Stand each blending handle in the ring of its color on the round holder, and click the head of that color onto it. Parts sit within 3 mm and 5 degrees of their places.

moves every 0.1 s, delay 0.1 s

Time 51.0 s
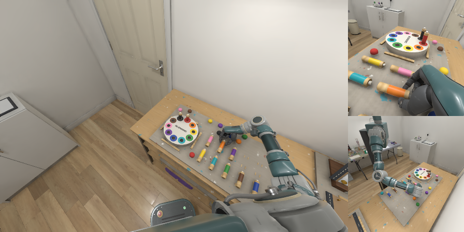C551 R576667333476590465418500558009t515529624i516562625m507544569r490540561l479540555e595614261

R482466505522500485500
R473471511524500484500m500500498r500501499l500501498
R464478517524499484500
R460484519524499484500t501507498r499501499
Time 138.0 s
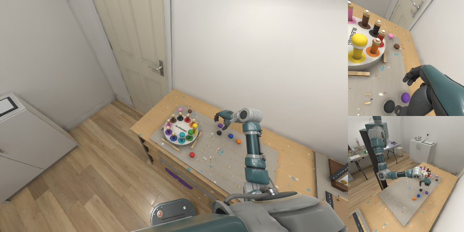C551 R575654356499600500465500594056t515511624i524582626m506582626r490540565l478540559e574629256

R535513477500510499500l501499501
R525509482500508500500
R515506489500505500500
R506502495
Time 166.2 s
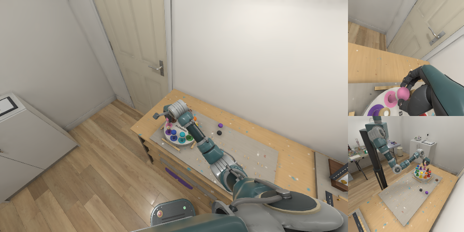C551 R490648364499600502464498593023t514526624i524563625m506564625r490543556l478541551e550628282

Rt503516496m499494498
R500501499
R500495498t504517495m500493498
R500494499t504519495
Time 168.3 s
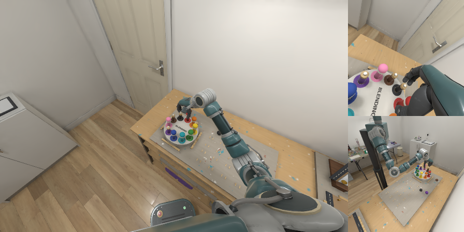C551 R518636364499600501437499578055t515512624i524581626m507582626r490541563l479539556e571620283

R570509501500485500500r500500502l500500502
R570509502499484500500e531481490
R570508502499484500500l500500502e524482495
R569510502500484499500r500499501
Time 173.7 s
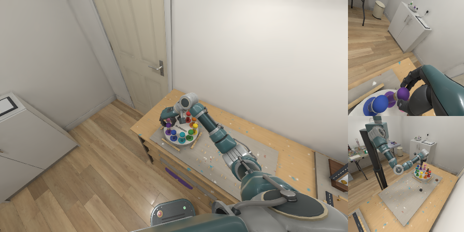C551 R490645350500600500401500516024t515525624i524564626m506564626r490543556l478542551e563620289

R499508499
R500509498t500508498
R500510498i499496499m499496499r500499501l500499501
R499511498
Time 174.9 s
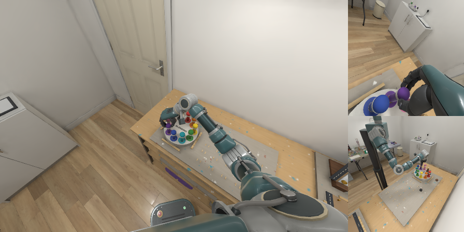C551 R490647350500600499401500516023t514526624i523564626m506564626r490543556l478542551e563620289

Rt501511497i499493498m500494498
Rt501510498i499494498m500495498
Rt501509498
R499500499t501505499i500497499m500497499
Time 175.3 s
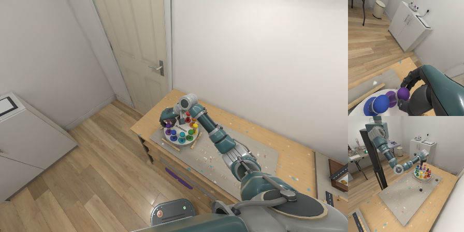C551 R490647350500600499401500516024t514525624i523564626m506564626r490543556l478542551e563620289

R499502499t500501500i500500501m500500501
R499504499t500500499i500501500m500501500e497503498
Rt500499500i500502500m500502500
R500495500500502500500t500499500i500502500m500502500
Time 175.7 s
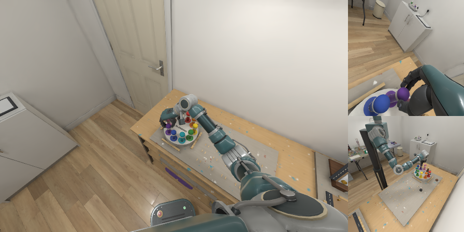C551 R490648350500600499401500516027t514523624i524565626m506565626r490543556l478542551e562620288

R501482502501507500500t500498500i500503500m500503500
R505476513501512500500t500493500i500509500m500509500r500499502l500499501
R510481532500515500500t500489500i500514499m500513499r500500504l501498505
R516492551500517500500t501490500i500513499m500512499r500499504l500498504
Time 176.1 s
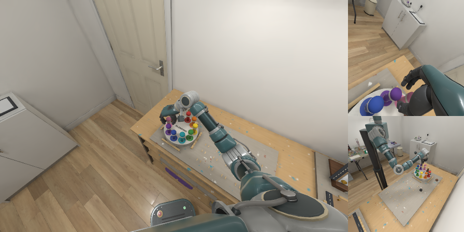C551 R492641354500600500404500527038t514519624i524572626m506572626r490543557l478541551e563620289

R519502561500517500500t501495500r500497504l501498504
R521508564500516499500r500497504l501498503
R522509565501515499500r500498504
R524510563501516500500r500500502l500500502
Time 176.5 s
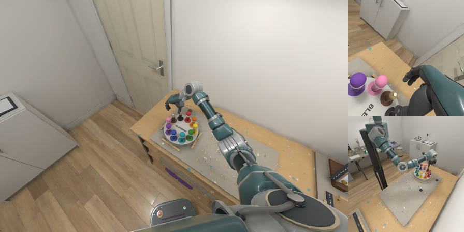C551 R500642379500600498413501549055t515512624i524582625m506582625r490540563l479538557e558613298

R528512560501520500500r500500502
R535515547502523499500l500500501
R542517527502527499500r500500502l500500501
R546519508502528499500
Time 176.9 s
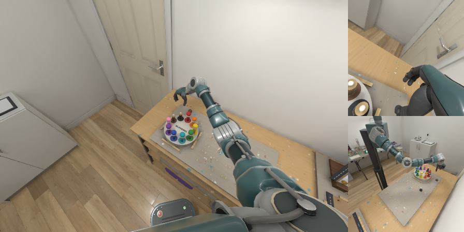C551 R513648401500600499430501572055t515512624i524582625m506582625r490540565l479538559e552604307

R543519496501527499500l500501501
R534519492501522499500
R519521494501515500500
R507519497500509500500
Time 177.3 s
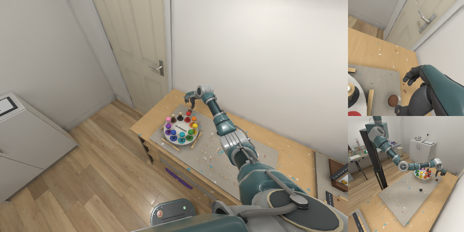C551 R529656401500600500459500591055t515512624i524582625m506582625r490540566l479539560e559610301

R501511499
hold
hold
hold
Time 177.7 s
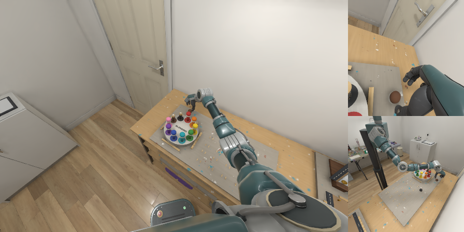C551 R530660401500600499464500593055t515512624i524582625m506582625r490540566l479539560e559612299

R499509498t500505500i500495500m500495500
R499520498t500511500i500489500m500490500
R498526497t500512500i500488500m500488500
R499523498501500500500t500511500i500489500m500488500
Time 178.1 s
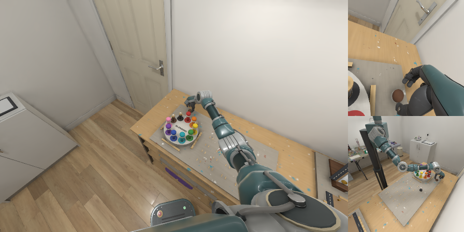C551 R530665401500600499464501593041t515519624i524575625m506575625r490540566l479539560e558613299

R499515498t500508500i500496500m500495500
R499507499t500503500i500496500m500495500
R499502499t500499500i499500500m500499500
Rt501511497i499494499m500493498r500501498l500500499
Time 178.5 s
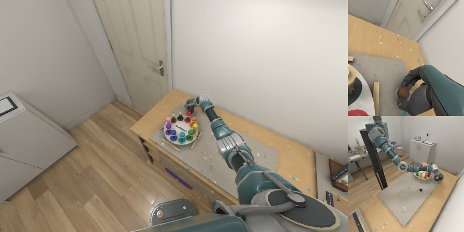C551 R530671401500600500464500593026t515526625i524567625m506566625r490540566l479539560e556614299

Rt502526491i498488497m500488495r500500497l500500497
R499498498t504535485i498484494m499484492l501500497
R497488498500499500500t503532487i498485495m499485493r500500497
R492476499500498500500t503529489m500485494r500500497l501501498
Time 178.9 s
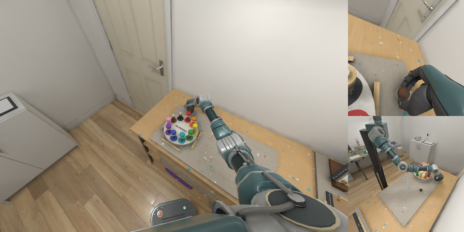C551 R530671401500600500464500593022t516529624i523566625m505565625r491540563l479539557e556613298

R479465501500496500500t501520493i499489497m501489496r500500497l500500498
R464461500500495499500t501518495i499490498m500490497r500500497l500500498
R454460491500494500500t500516496i499492498m500491497r500500497l500500498
R453462478500494500500t500513496i499493498m500492497l500501498
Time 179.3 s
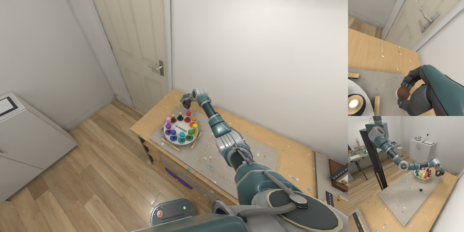C551 R520657401500600500459500591023t515528624i524566625m506565625r491540560l479540554e555612300

R459466461500494500500t500512497i499495499m500494498r499501498l500501498
R466470450500495500500l500501498
R473476448500496500500t501515496i499494498m500493497r500501499
R477482454499497500500t501517495i499492498m500492497r500501499l500501499
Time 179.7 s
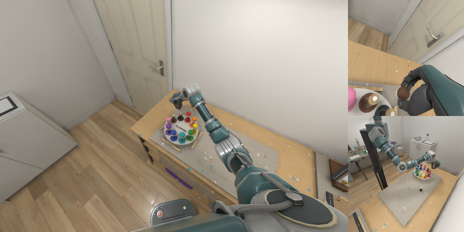C551 R504644385500600501452499588024t515527624i523566625m506565625r490541557l478541552e555616296

R483496469499497500500
R490509483t501518495i499492498m500491497r500501499
R496511493t501515496i499493498m500492497r500501499
Rt501512497i499495498m500494498
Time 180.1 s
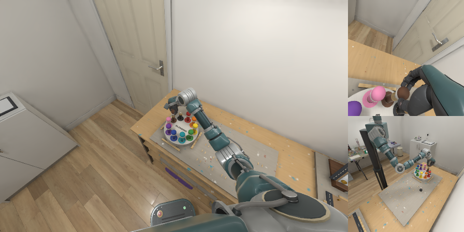C551 R498643375501600500449500586023t515527624i524565625m506565625r490542556l478542551e556620291

Rr499501499
hold
R499500498t501514496i499494498m500493497
R499502497501499500500t501515496i499493498m500492497
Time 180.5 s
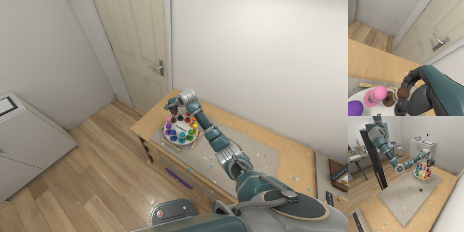C551 R498644374500600500449500586024t515527624i523566625m506565625r490543556l478542551e556621290

R499504497502499500500
R500505497t501517495i499492498m499491497
R500506498
R499508499
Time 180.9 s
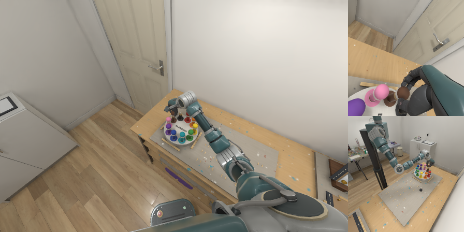C551 R498646374500600502448499586023t515527624i524566625m506565625r489543556l478542551e557622289

R499510499
R499510499
R500511498t501518495i499491498
R499510498t502521494i499490498m500489496
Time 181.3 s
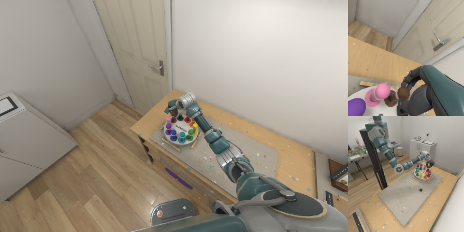C551 R498648374500600502448498586023t515527624i524566625m505565625r489543556l478542551e557622288

Rt502523492i499489497m500488495
R500501498
R500495498t502522493i498490497m500489496
R500494498
